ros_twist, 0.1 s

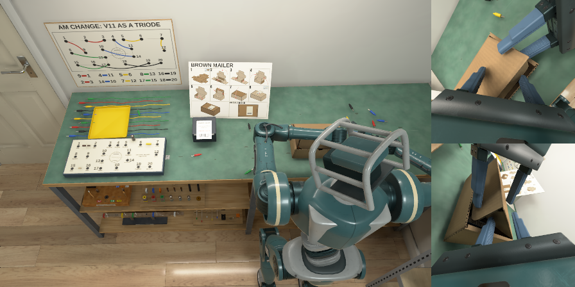R 464 -182 121, 45 87 -21, 43 0 90, 38. L 448 -132 122, 52 -22 -82, -82 -38 -42, 74. Base. Camera -418 398 1360, 57 1 -82, -1 -100 -2

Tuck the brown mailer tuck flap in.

right_twist: {linear: {x: -0.077, y: -0.181, z: 0.049}, angular: {x: 0.00, y: 0.00, z: 0.00}}
right_gripper: {position: 0.044}
left_twist: {linear: {x: -0.031, y: 0.004, z: -0.013}, angular: {x: 0.00, y: 0.00, z: 0.00}}
left_gripper: {position: 0.085}
cmd_vel: {linear: {x: 0.000, y: 0.000}, angular: {z: 0.00}}
